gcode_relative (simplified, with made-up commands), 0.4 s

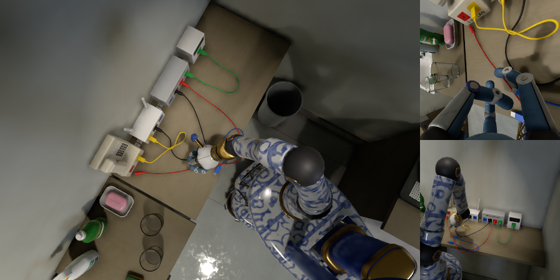R 426 234 84, 27 64 -72, -26 -68 -69, 27, tips 0 29 102, 15 9 147, -15 9 147. Base. Camera 332 203 1360, 9 -7 -99, -64 -77 -1

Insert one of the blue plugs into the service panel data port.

G91 G1 X-45.9 Y-69.4 Z-13.0 A3.1 B-0.7 C19.0 S26.7
